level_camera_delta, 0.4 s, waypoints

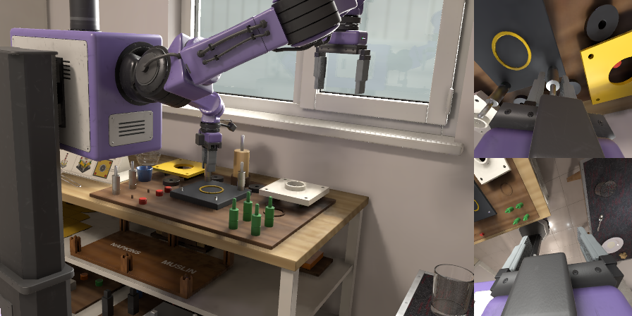R 238 97 1103, 0 100 0, 75 0 -66, 94. L -77 428 1572, -1 100 0, -42 -1 91, 33. Base. Camera 515, 1 24 97, 100 -4 0

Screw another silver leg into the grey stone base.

R500500500 L500500501501379500500 B500500500
